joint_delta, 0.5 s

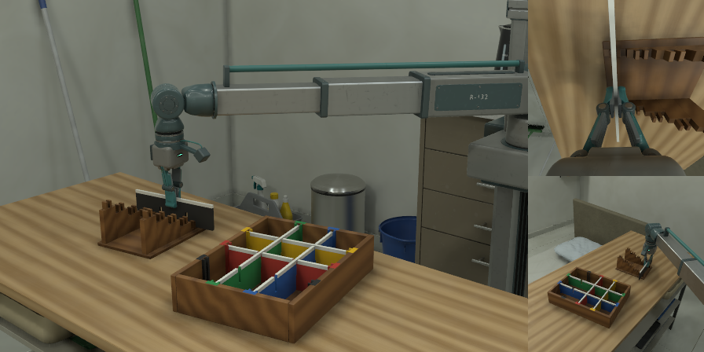R joints 35 92 217 217 0 -92 45, 781 -513 885, 0 0 -100, 98 18 0, 4. Torso joints 591. Base. Camera 1861 796 1470, -69 -66 -30, -68 73 -2

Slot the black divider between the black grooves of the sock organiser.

R485536499499500464514496 B500500500
